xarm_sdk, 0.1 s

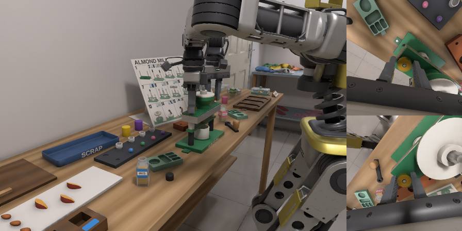R 352 -41 965, 0 0 -100, 76 65 0, 29. L 396 113 964, 0 0 -100, 14 -99 0, 37. Base. Camera 231 891 1193, 27 -91 -31, -96 -28 0
right.set_servo_cartesian([351.9, -40.7, 964.6, 179.9, 0.1, 130.7])
right.set_gripper_position(223)
left.set_servo_cartesian([395.7, 113.1, 964.0, -179.8, 0.2, 8.0])
left.set_gripper_position(287)
base.move(0.0, 0.0, 0.0)

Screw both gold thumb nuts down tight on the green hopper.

right.set_servo_cartesian([351.9, -40.7, 964.6, 179.9, 0.1, 101.7])
right.set_gripper_position(145)
left.set_servo_cartesian([395.7, 113.1, 964.0, -179.8, 0.2, 37.0])
